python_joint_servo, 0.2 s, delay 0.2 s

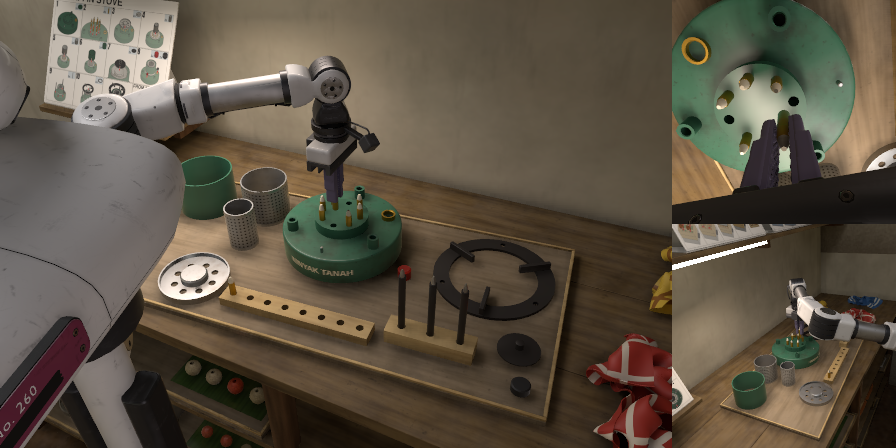R joints -27 106 87 93 74 93 36, 732 -193 162, -1 1 -100, -97 23 1, 10. Torso joints 560. Base. Camera -163 -446 779, 77 22 -60, 23 -97 -5
arm.servo_j([-0.464, 1.844, 1.510, 1.624, 1.285, 1.628, 0.624])
arm.gripper.move(0.010)
torso.move(0.560)
base.move(0.000, 0.000, 0.000)

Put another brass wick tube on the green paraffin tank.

arm.servo_j([-0.341, 1.812, 1.566, 1.353, 1.337, 1.636, 0.780])
arm.gripper.move(0.000)
